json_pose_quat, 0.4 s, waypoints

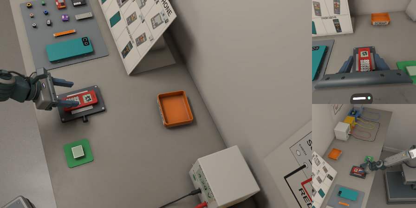R 596 154 79, 75 -25 -61, -32 -95 1, 66. Base. Camera 422 -360 975, 36 32 -88, 77 -63 9
{"arm": {"position": [0.596, 0.154, 0.079], "rotation": [0.073, 0.887, -0.142, 0.434], "gripper": 0.066}, "base": [0.000, 0.000, 0.000]}

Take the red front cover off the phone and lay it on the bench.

{"arm": {"position": [0.605, 0.150, 0.060], "rotation": [0.070, 0.885, -0.144, 0.437], "gripper": 0.057}}
